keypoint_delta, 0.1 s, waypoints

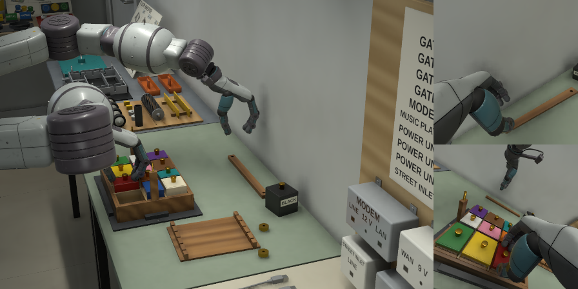R -266 762 1564, 2 100 1, 98 -2 22, 40, tips 22 24 153, 34 86 154, 9 84 154. L 48 724 1787, 0 100 0, -95 0 -32, 41, tips 22 -27 153, 34 -89 154, 9 -88 155. Base. Camera 1708, -1 40 92, 100 2 0

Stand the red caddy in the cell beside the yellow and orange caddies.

R503480499508500502492501499t500509500i500499500m500498500 L500500500496500499505500501t500500501i500500501m500500500 B500500500
